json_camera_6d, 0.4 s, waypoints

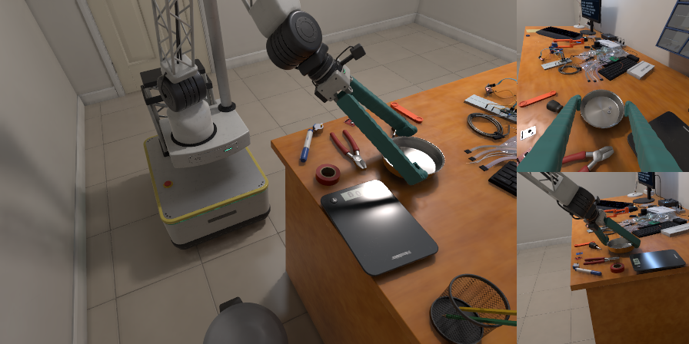R 389 -51 779, 77 55 33, -21 70 -68, 148. Camera 589, -7 -70 -71
{"arm": {"position": [0.389, -0.051, 0.779], "rotation": [0.604, -0.453, -0.656, -0.211, 0.703, -0.680], "gripper": 0.148}}

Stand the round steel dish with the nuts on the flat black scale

{"arm": {"position": [0.388, -0.064, 0.765], "rotation": [0.603, -0.449, -0.660, -0.220, 0.702, -0.678], "gripper": 0.130}}
